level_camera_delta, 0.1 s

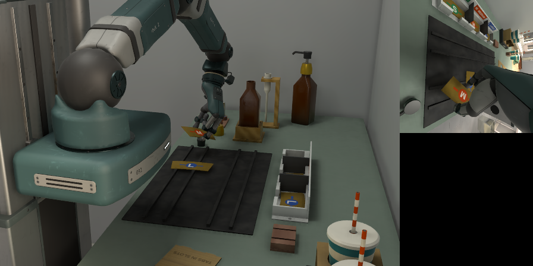R 2 452 1322, -51 86 8, 35 30 -89, 29, tips 15 16 124, 15 77 125, 7 43 69. Base. Camera 526, 0 33 95, 100 0 0

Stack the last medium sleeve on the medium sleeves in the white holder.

R502497486517457519485t500504500i500496500m500500500 B500500500
